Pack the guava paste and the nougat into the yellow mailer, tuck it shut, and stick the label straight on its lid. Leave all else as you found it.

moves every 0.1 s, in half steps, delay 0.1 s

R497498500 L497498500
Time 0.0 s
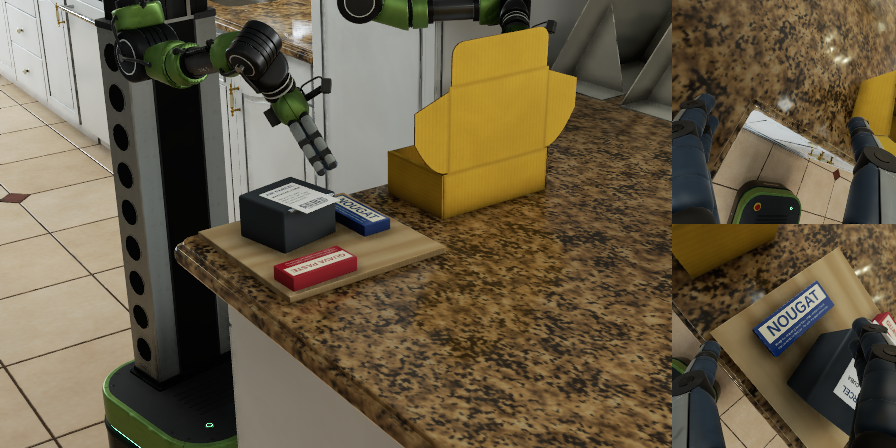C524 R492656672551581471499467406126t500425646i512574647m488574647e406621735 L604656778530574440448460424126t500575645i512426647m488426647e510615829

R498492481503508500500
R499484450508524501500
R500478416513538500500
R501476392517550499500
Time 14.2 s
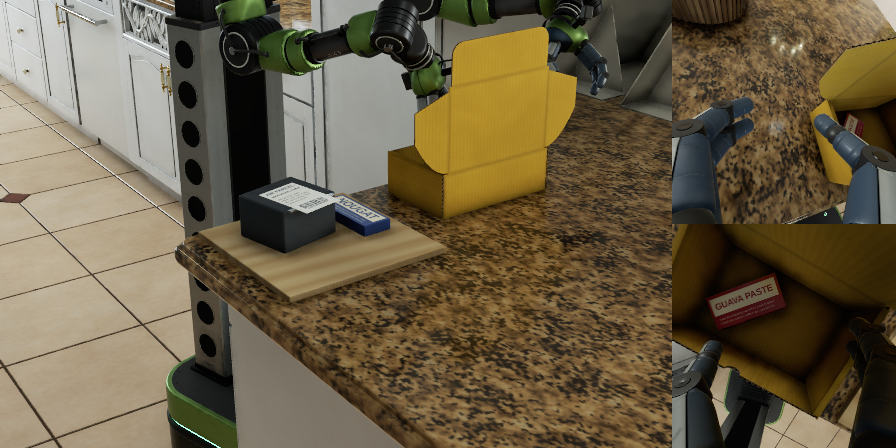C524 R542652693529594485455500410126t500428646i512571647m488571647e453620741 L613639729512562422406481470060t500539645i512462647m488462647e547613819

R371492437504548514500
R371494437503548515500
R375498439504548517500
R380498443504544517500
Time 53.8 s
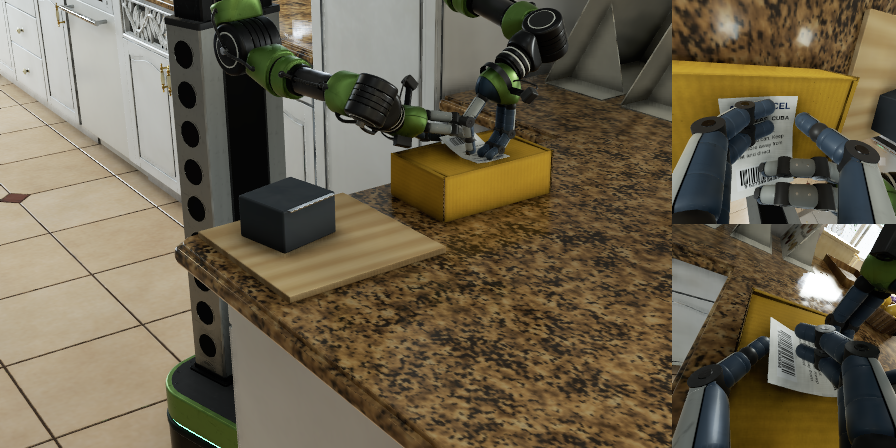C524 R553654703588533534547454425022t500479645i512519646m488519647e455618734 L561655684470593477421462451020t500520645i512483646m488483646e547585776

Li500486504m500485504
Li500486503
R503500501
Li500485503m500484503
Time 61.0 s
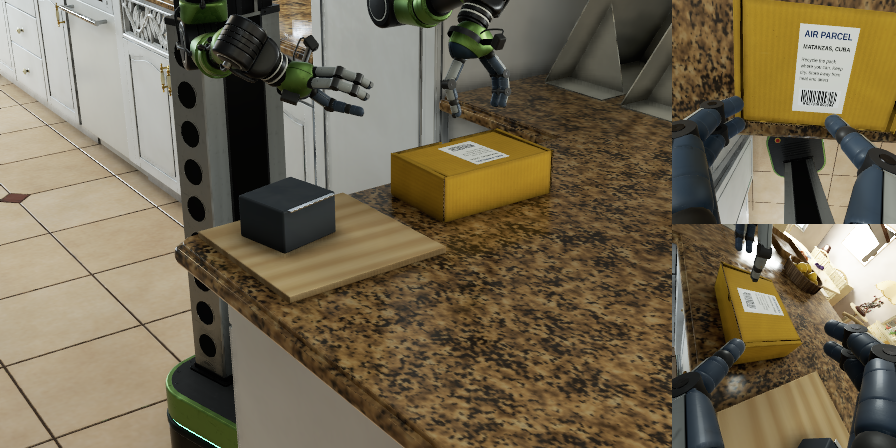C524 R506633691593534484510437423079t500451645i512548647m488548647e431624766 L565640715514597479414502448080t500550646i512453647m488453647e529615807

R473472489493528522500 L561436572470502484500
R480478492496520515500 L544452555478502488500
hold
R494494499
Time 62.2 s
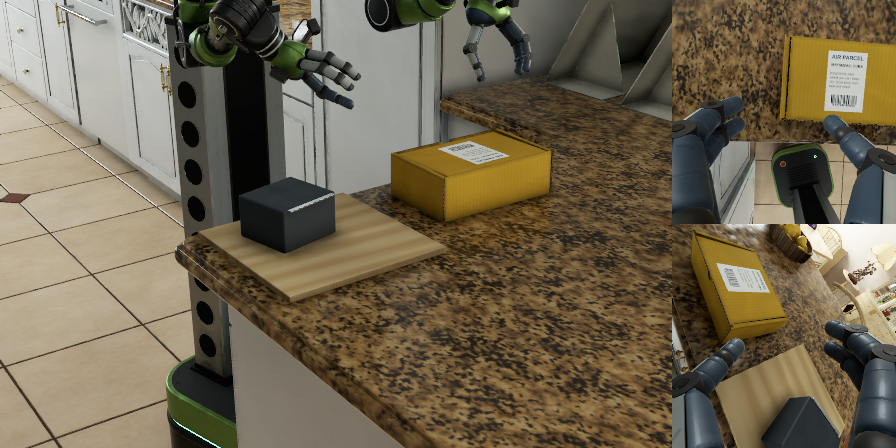C524 R502629688585544469506435424080t500451645i512548647m488548647e430624768 L575630726522591464414500449079t500549646i512453647m488453647e529618815

hold
hold
hold
hold
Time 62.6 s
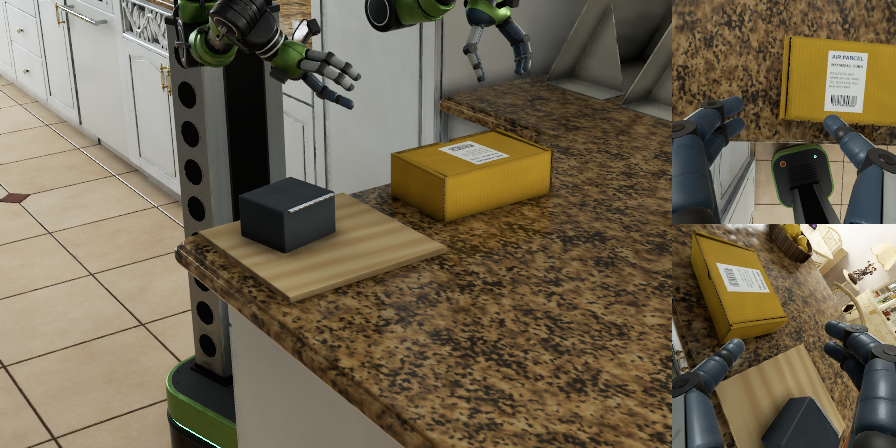C524 R502629688585544469506435424080t500451645i512548647m488548647e430624768 L575630726522591464414500449079t500549646i512453647m488453647e529618815

hold
hold
hold
hold
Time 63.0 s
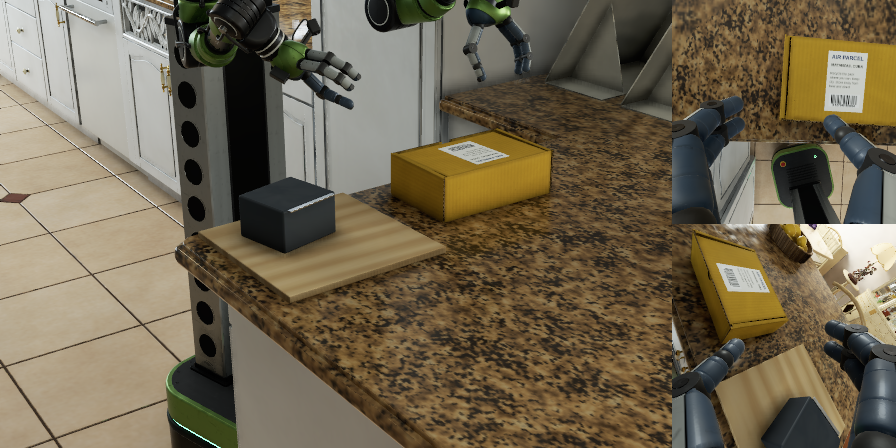C524 R502629688585544469506435424080t500451645i512548647m488548647e430624768 L575630726522591464414500449079t500549646i512453647m488453647e529618815

done
